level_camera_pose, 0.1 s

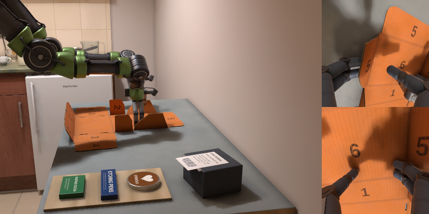R -97 425 1322, 1 100 0, 20 0 -98, 72, tips 0 -45 146, 12 44 147, -12 45 147. L -82 406 1476, 23 94 -27, 35 -33 -87, 41, tips 0 30 130, 12 -28 131, -12 -29 131. Base. Camera 444, 0 27 96, 100 0 0
R476606580501600500520500402072t500500500i500500500m500500500 L480601619523594473535467413041t500500500i500500500m500500500 B500500500

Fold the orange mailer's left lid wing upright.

R476608580500600500520500402071i500499500m500497500 L481598614525591467533459415040i500499499m500501500
